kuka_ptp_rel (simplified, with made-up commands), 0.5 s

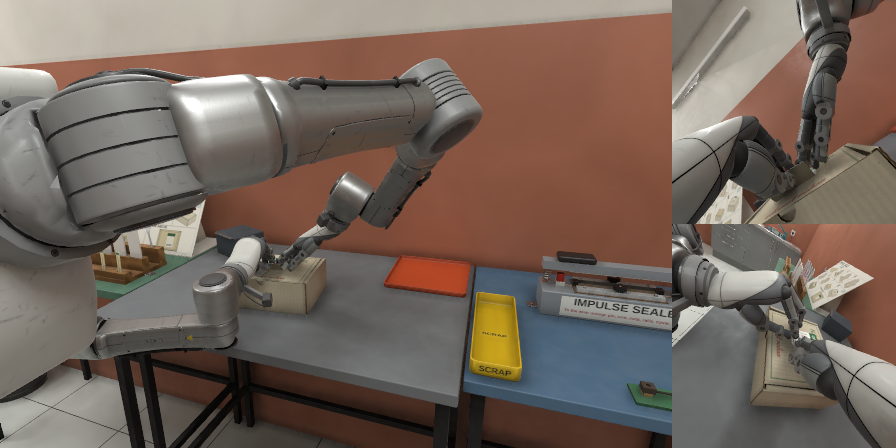R joints 88 51 -117 80 -29 31 115, 643 -133 875, -11 -5 -99, 31 95 -8, 40, tips 30 104 101, 28 154 105, 5 168 107, -19 157 105. L joints 27 8 -59 88 -66 -76 88, 641 -20 907, 82 15 -55, -54 -9 -84, 0, tips 17 -41 134, 25 -54 135, 7 -54 135, -12 -53 131. Torso joints 722. Base. Camera -153 -503 1265, 90 35 -28, 35 -94 -2

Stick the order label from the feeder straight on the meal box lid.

R: GRIP(36.9)
R: SET_middle({middle_x -0.1, middle_y -1.6, middle_z 2.1})
L: PTP_REL {A1 -0.23, A2 -0.03, A3 -0.04, A4 0.74, A5 -0.06, A6 -0.27, A7 -0.61}
L: GRIP(2.4)
L: SET_thumb({thumb_x 1.4, thumb_y 10.3, thumb_z 1.7})
L: SET_index({index_x -0.1, index_y -5.9, index_z 0.9})
L: SET_middle({middle_x 0.1, middle_y -4.9, middle_z 0.6})
L: SET_ring({ring_x -0.3, ring_y -4.9, ring_z 0.7})
